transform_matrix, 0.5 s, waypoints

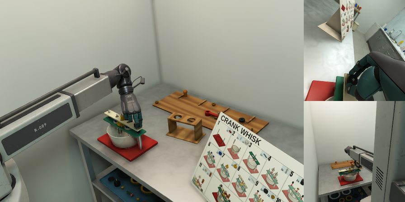R 642 105 1010, 1 -1 -100, -26 -97 1, 21, tips 15 28 121, 24 62 122, 6 66 123, -8 29 64, -17 31 57. Base. Camera 176 -913 1701, 42 78 -47, 84 -52 -11
matrix: 0.965 -0.262 0.006 0.642 -0.262 -0.965 -0.007 0.105 0.008 0.005 -1.000 1.010; gripper: 0.021; thumb: 0.015 0.028 0.121; index: 0.024 0.062 0.122; middle: 0.006 0.066 0.123; ring: -0.008 0.029 0.064; little: -0.017 0.031 0.057
base: 0.000 0.000 0.000

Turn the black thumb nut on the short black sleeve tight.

matrix: 1.000 0.017 0.004 0.641 0.017 -1.000 -0.002 0.105 0.004 0.002 -1.000 1.010; gripper: 0.023; thumb: 0.014 0.027 0.121; index: 0.024 0.063 0.122; middle: 0.006 0.067 0.123; ring: -0.007 0.029 0.064; little: -0.016 0.031 0.058
